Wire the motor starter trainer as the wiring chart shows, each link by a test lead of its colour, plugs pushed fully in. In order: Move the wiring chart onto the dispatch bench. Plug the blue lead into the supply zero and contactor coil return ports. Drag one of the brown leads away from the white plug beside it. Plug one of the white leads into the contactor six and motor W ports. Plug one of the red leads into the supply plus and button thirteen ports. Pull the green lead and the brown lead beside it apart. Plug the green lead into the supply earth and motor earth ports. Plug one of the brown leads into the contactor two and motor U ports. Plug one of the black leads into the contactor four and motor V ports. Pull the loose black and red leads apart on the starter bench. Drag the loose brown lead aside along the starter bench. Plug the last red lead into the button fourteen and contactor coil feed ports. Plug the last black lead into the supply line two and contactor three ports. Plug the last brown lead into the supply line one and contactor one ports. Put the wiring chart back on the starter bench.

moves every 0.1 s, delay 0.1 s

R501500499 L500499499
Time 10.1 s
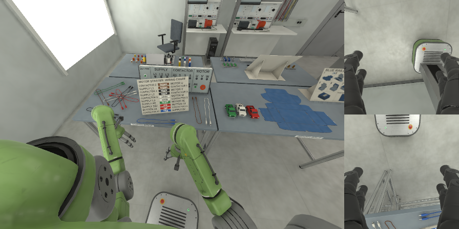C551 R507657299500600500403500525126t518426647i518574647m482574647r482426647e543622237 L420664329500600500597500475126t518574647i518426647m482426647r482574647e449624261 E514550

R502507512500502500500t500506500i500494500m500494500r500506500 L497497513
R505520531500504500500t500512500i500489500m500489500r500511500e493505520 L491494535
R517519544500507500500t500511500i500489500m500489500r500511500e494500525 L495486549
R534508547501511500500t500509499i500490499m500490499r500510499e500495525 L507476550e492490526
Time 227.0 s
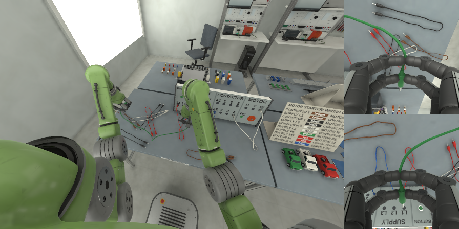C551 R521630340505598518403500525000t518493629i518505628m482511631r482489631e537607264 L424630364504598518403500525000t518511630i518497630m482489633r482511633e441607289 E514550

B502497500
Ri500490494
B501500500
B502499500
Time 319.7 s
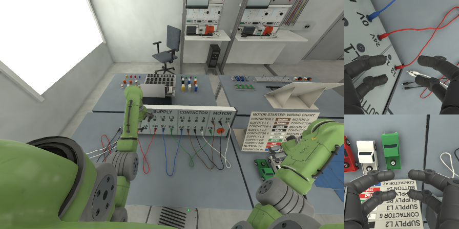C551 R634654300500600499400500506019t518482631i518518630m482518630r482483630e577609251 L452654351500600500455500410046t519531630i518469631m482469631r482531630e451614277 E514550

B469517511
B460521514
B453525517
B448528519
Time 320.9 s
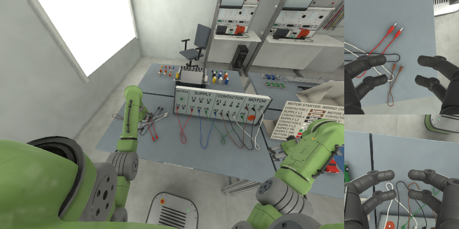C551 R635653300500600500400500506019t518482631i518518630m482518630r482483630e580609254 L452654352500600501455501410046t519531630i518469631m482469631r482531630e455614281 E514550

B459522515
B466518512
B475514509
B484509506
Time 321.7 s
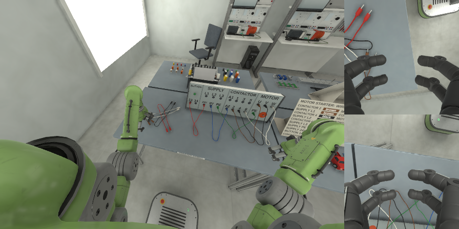C551 R635653300500600500400500506019t518482631i518518630m482518630r482483630e578609252 L452654352500600501455501410046t519531630i518469631m482469631r482531630e453614278 E514550

hold
hold
hold
hold
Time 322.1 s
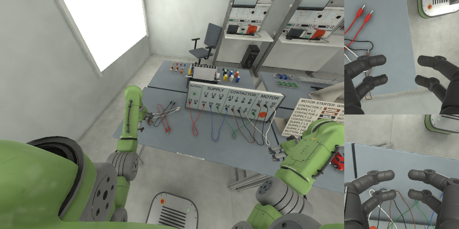C551 R635654300500600500400500506019t518482631i518518630m482518630r482483630e577609252 L452654351500600500455501410046t519531630i518469631m482469631r482531630e452614277 E514550

hold
hold
hold
R501500513 L503513517
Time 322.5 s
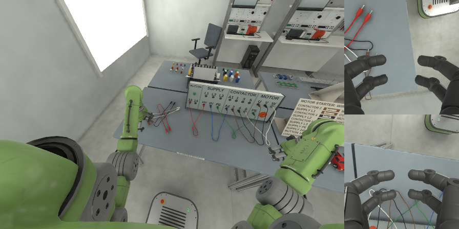C551 R635654300500600500400500506019t518482631i518518630m482518630r482483630e577609252 L452654352500600500455500410046t519531630i518469631m482469631r482531630e452614278 E514550

R502500524 L507527535
R502500521 L509535545
L510535547
L510535546501499500500
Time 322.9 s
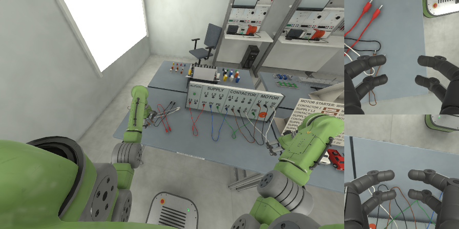C551 R636654307500600499400500506019t518482631i518518630m482518630r482483630e580608257 L455665366500600499456499410046t519531630i518469631m482469631r482531630e453617289 E514550

L509533542
L506534531
L503533520
L501522509
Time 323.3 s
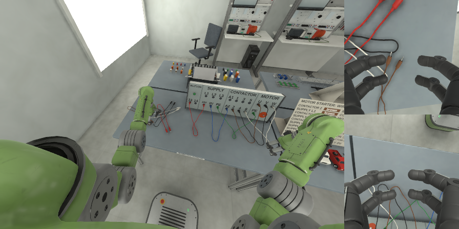C551 R636654307500600500400500506019t518482631i518518630m482518630r482483630e580609256 L459680381500600498456498410046t519531630i518469631m482469631r482531630e454618304 E514550

L500508503
hold
hold
L507515494497500494500t500496500i500503500m500503500r500497500
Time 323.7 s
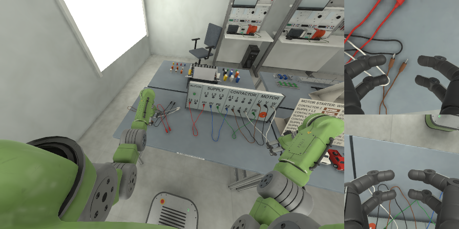C551 R636654307500600500400500506019t518482631i518518630m482518630r482483630e580609256 L459684383500600500456500410046t519531630i518469631m482469631r482531630e455619306 E514550

L514531491494500487500t500493500i500509500m500508500r500492500
L515537491493500485500i500510500m500507500r500490500
L512534493495500487500i500505500m500505500r500495500
L507529495497500492500t500498500i500504500m500504500r500496500
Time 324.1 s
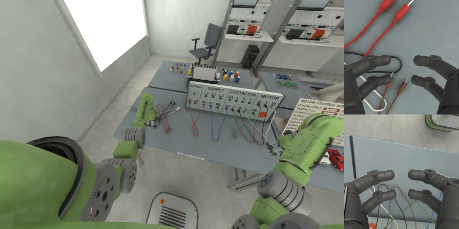C551 R636654307500600500400500506019t518482631i518518630m482518630r482483630e580609256 L465696380516598491456499410031t519525631i518477631m482476631r482523630e453620309 E514550

L502522497
L499514499t500498500
L499509499t500501499i500502499m500502499r500498499
L500504499t500497498i500507497m500507497r500493497
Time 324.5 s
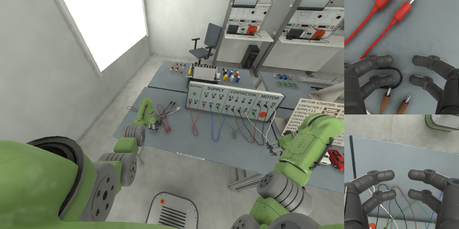C551 R636654307500600500400500506019t518482631i518518630m482518630r482483630e580609256 L466705379521597490456500410027t519523631i518480631m482479630r482521630e452621312 E514550

Lt499500500i500501500m500501500r500499500
Lt500496499i500504498m500504499r500496499
L499500499t500499501i500496501m500496502r500504502
Lt500498501i500501501m500500502r500500502
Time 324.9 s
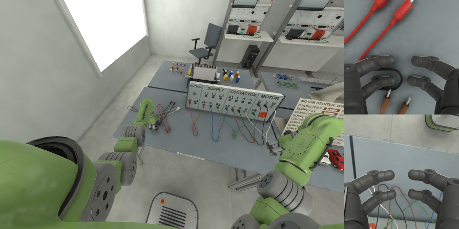C551 R636654307500600500400500506019t518482631i518518630m482518630r482483630e580609256 L466705380521597490456500410021t519520629i518484629m482483629r482516629e452621312 E514550

Lt500493501i500503502m500503502r500497502
Lt500494501i500504501
Lt500495500i500505500m500504501r500496501
Lt500497500i500505500m500504501r500496501
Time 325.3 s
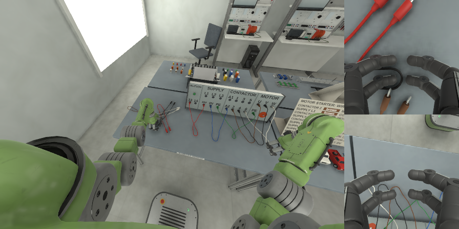C551 R636654307500600500400500506019t518482631i518518630m482518630r482483630e580609256 L466705380521597490456500410013t519514631i518485631m482485630r482514630e452621312 E514550

Lt500497500m500504501
Lt500500499i500502499m500501500r500499500
Lt500497498i500506497m500505498r500494498
Lt500494496i500511494m500510495r500489495
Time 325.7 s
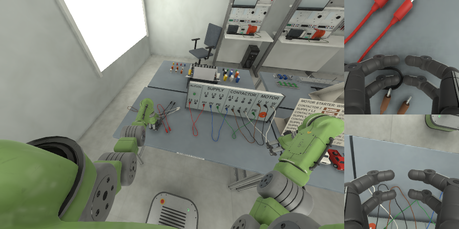C551 R636654307500600500400500506019t518482631i518518630m482518630r482483630e580609256 L466705380520597490456500410006t519512630i518490630m482489630r482511630e452621312 E514550

Lt500492495i500513492m500513493r500487493
Lt500501502i500495502m500498502r500503502
Li500494504m500497503r500504503
Lm500496503r500505503
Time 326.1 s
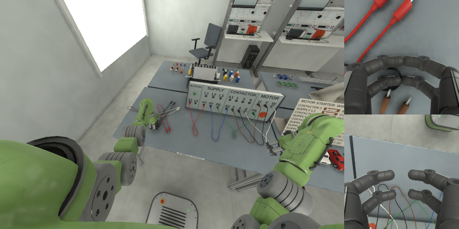C551 R636654307500600500400500506019t518482631i518518630m482518630r482483630e580609256 L466705380521597490456500410000t519509629i518494628m482492629r482508629e452621312 E514550

Lm500496503
Lr500504503
Li500499500m500496503
Lt500495500i500505500m500503501r500497501
L499501498500500500500m500504501r500496501
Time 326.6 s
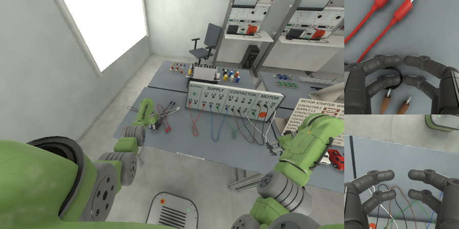C551 R636654307500600500400500506019t518482631i518518630m482518630r482483630e580609256 L466705380521597490456500410004t519510630i518490631m482491630r482510630e452621312 E514550

L499500498t500495500i500505500m500505500r500495500
L500497498t500496500i500506499m500505500r500495500
L500491498t500495500i500506499m500506500r500494500
L500481498t500495499i500507499m500502499r500498499e500501496
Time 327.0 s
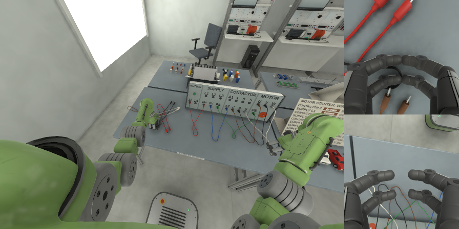C551 R636654307500600500400500506019t518482631i518518630m482518630r482483630e580609256 L466704380520597490456500410000t519506632i518493632m482493632r482507632e452621312 E514550

L499470497501500500500t500497497i500506496m500505496r500495496
L497458494503500501500t500493495i500512492m500511493r500489493
L496449490505500503500t500490492i500516488m500516490r500484490
L495444487507500504500t500488492i500518488m500518488r500482489
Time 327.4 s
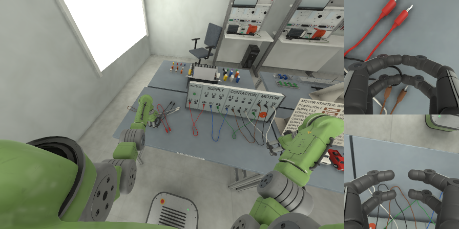C551 R636654307500600500400500506019t518482631i518518630m482518630r482483630e580609256 L466693378520598493456502410000t519505632i518494633m482493632r482507632e453622306 E514550

L495441486508500505500i500518488r500483488
L495440488508500505500t500489492r500483488
L496440491508500503500
L497439494508500500500
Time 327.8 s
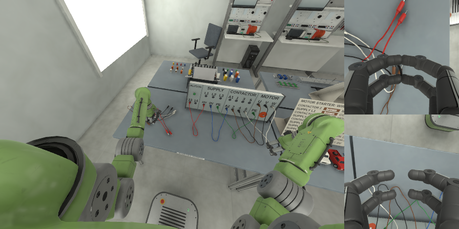C551 R636654307500600500400500506019t518482631i518518630m482518630r482483630e580609256 L464669374513599505456510411000t519505632i518494632m482493632r482506632e453620295 E514550

L498438496508500499500
L498439497508500498500e499481498
L499439498508500497500
L500438498509501497500
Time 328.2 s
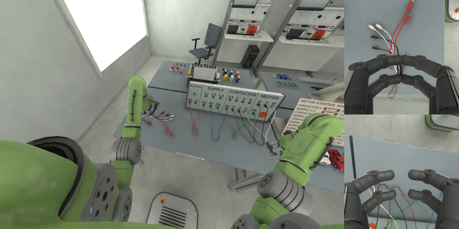C551 R636654307500600500400500506019t518482631i518518630m482518630r482483630e580609256 L463644373514597518457522413000t519505632i518494632m482493632r482506632e453612290 E514550

L506439498509501498500e501478502
L517445498509503499500e506485505
L531455498508507501500e512490509
Re501500501 L546471498506513504500e520493510
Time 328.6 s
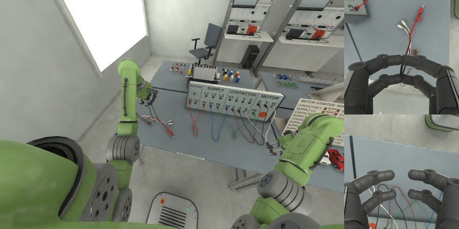C551 R636654307500600500400500506019t518482631i518518630m482518630r482483630e580609256 L466619373517594531456535417000t519505632i518494632m482493633r482506632e454604291 E514550

L556486497504517507500e525492507
L559495494502518508500e528494504
L559499489502517507500e528497502
L558500484502517507500e528501500
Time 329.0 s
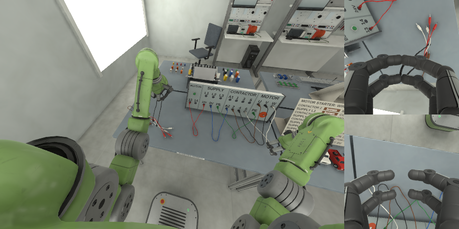C551 R636654307500600500400500506019t518482631i518518630m482518630r482483630e580608256 L488611372516593533436535431000t519505632i518494632m482493633r482506632e463601293 E514550

L556500479502517507500e527498495
L554500474502517507500
L552500471502516506500
L551500470502516506500
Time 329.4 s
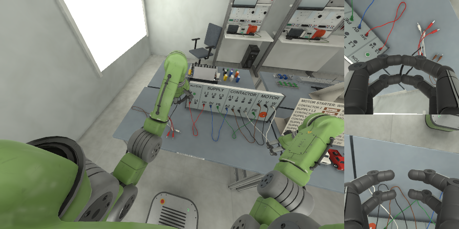C551 R636654307500600500400500506019t518482631i518518630m482518630r482483630e580608256 L512612364513594532418528450000t519505632i518494632m482493633r482506632e474600291 E514550

L552500471502516506500
Re501501501 L552501471501517507500e526490491
L552501471501517507500
L552500471501517506500
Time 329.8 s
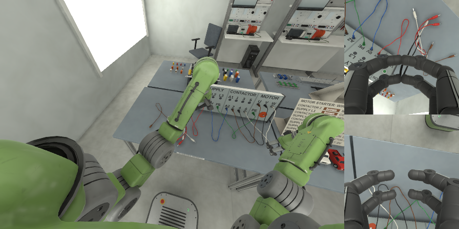C551 R636654307500600500400500506019t518482631i518518630m482518630r482483630e580609256 L534613352511594531406520472000t519505632i518494632m482493633r482506632e485599287 E514550

L552500471501517506500
L552499471501516506500
L552500471501516505500
L552500471501517505500
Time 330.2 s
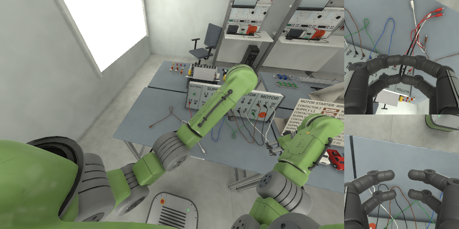C551 R635655307500600500400500506019t518482631i518518630m482518630r482483630e580610256 L557614340508595530401510495000t519505632i518494632m482493633r482506632e497594284 E514550

L547504472501517505500
L537515476501516505500
L518529483501512504500
L490539496500507502500
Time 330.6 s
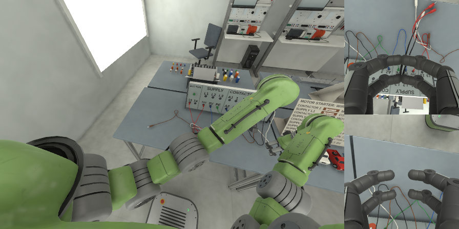C551 R635655307500600500400500506019t518482631i518518630m482518630r482483630e579610256 L576617329506596529402501519000t519505632i518494632m482493633r482506632e510591280 E514550

L467544506498502500500
L456543511494500500500
L454541511492500502500
L455539511491500503500
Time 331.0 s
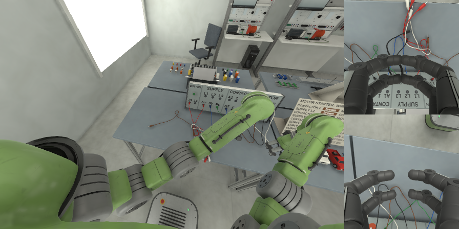C551 R635655307500600500400500506019t518482631i518518630m482518630r482483630e579609257 L568634330506597525403500525000t519505632i518494632m482493633r482506632e501604280 E514550

L455540510491500503500
L455539510491499502500
L455540511491499502500
L456540511491500503500
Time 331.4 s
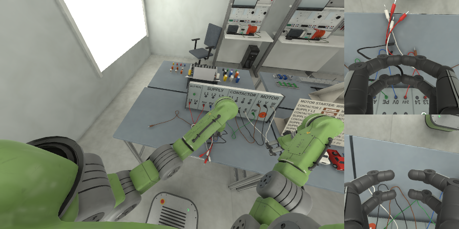C551 R636655307500600500400500506019t518482631i518518630m482518630r482483630e580609256 L549651334503599513403500525000t519505632i518494632m482493633r482506632e489613281 E514550

L458540510491500503500
L461538509492500502500
L466536508493500502500
L468536507494500502500
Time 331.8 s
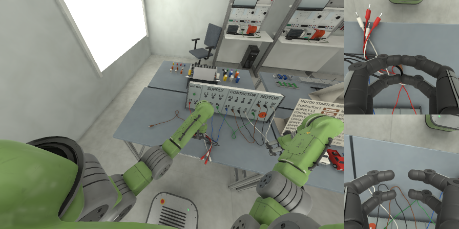C551 R636655307500600500400500506019t518482631i518518630m482518630r482483630e580609256 L532668339500600500403500524000t519505632i518494632m482493633r482506632e481620283 E514550

L469536507494500502500e490515506
L469537507494500502500
L469537507493500502500
L469536508494500502500
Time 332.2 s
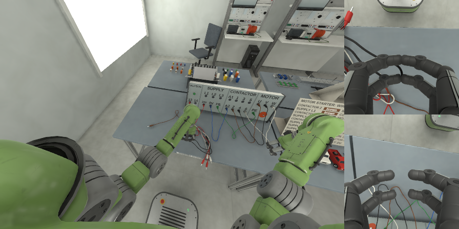C551 R636654307500600500400500506019t518482631i518518630m482518630r482483630e580609256 L519682342497599490403499525000t519505632i518494632m482493633r482506632e476625285 E514550

L469537507494500502500
L469537507494500501500
L473531506495499501500
L485516503
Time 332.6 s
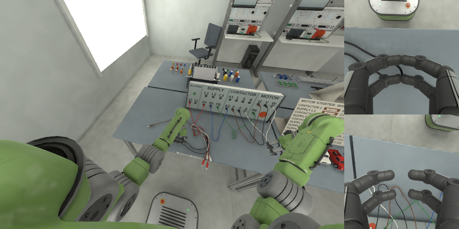C551 R636654307500600500400500506019t518482631i518518630m482518630r482483630e580609256 L507698345494598480403500525000t519505632i518494632m482493633r482506632e473628290 E514550

L495504500
hold
hold
hold
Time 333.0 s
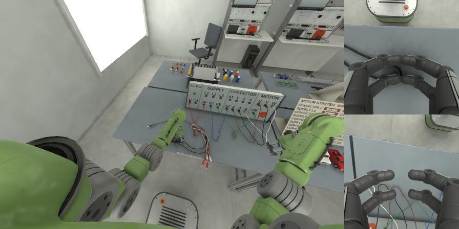C551 R636654307500600500400500506019t518482631i518518630m482518630r482483630e580609256 L503703345494597478403500524000t519505632i518494632m482493633r482506632e472629291 E514550

hold
hold
hold
hold
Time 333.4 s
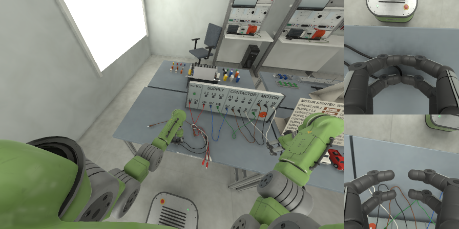C551 R636654307500600500400500506019t518482631i518518630m482518630r482483630e580609256 L503703345494597478403499524000t519505632i518494632m482493633r482506632e472629291 E514550

hold
hold
hold
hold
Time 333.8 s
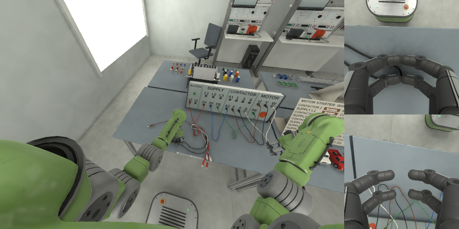C551 R636654307500600500400500506019t518482631i518518630m482518630r482483630e580609256 L503703345494597478403499524000t519505632i518494632m482493633r482506632e472629291 E514550

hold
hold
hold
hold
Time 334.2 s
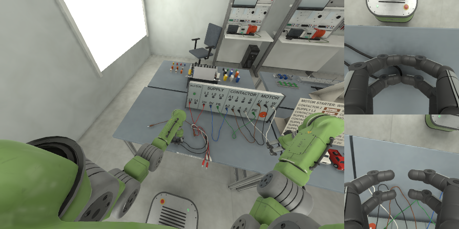C551 R636654307500600500400500506019t518482631i518518630m482518630r482483630e580609256 L503703345494597478403499524000t519505632i518494632m482493633r482506632e472629291 E514550

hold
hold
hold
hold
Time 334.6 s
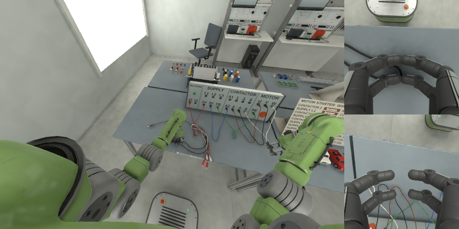C551 R636654307500600500400500506019t518482631i518518630m482518630r482483630e580609256 L503703345494597478403499524000t519505632i518494632m482493633r482506632e472629291 E514550

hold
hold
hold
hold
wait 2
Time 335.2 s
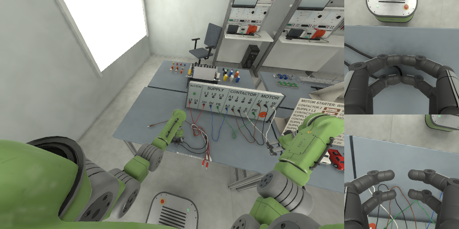C551 R636654307500600500400500506019t518482631i518518630m482518630r482483630e580609256 L503703345494597478403499524000t519505632i518494632m482493633r482506632e472629291 E514550

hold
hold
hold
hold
